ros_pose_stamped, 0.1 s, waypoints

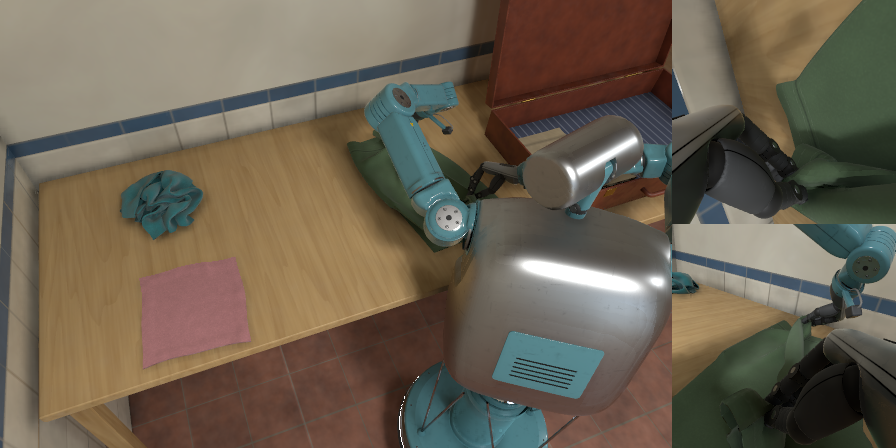R 378 174 88, -32 49 -81, 65 73 19, 0, tips 13 36 124, 21 47 125, 4 47 126. L 581 438 70, -43 65 -63, -90 -24 37, 0, tips 16 -35 125, 21 -49 125, 8 -49 125. Base. Camera -622 302 1115, 61 15 -78, 25 -97 0
right_pose: {position: {x: 0.3782, y: 0.1737, z: 0.0882}, orientation: {x: -0.312, y: -0.899, z: -0.189, w: 0.242}}
right_gripper: {position: 0.0000}
right_thumb: {thumb_x: 0.0131, thumb_y: 0.0364, thumb_z: 0.1238}
right_index: {index_x: 0.0212, index_y: 0.0470, index_z: 0.1245}
right_middle: {middle_x: 0.0038, middle_y: 0.0474, middle_z: 0.1259}
left_pose: {position: {x: 0.5808, y: 0.4385, z: 0.0703}, orientation: {x: -0.668, y: 0.606, z: 0.418, w: 0.104}}
left_gripper: {position: 0.0000}
left_thumb: {thumb_x: 0.0161, thumb_y: -0.0346, thumb_z: 0.1250}
left_index: {index_x: 0.0213, index_y: -0.0490, index_z: 0.1252}
left_middle: {middle_x: 0.0075, middle_y: -0.0494, middle_z: 0.1247}
base: {forward: 0.0000, left: 0.0000, turn_left: 0.000}

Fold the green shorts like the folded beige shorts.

right_pose: {position: {x: 0.3789, y: 0.1720, z: 0.0850}, orientation: {x: -0.312, y: -0.900, z: -0.186, w: 0.240}}
right_thumb: {thumb_x: 0.0195, thumb_y: 0.0691, thumb_z: 0.1079}
right_index: {index_x: 0.0177, index_y: 0.0253, index_z: 0.1123}
right_middle: {middle_x: 0.0051, middle_y: 0.0355, middle_z: 0.1185}
left_pose: {position: {x: 0.5819, y: 0.4392, z: 0.0693}, orientation: {x: -0.669, y: 0.608, z: 0.415, w: 0.104}}
left_gripper: {position: 0.0009}
left_thumb: {thumb_x: 0.0193, thumb_y: -0.0706, thumb_z: 0.1078}
left_index: {index_x: 0.0182, index_y: -0.0265, index_z: 0.1133}
left_middle: {middle_x: 0.0053, middle_y: -0.0395, middle_z: 0.1192}
base: {forward: -0.0002, left: 0.0007, turn_left: 0.000}
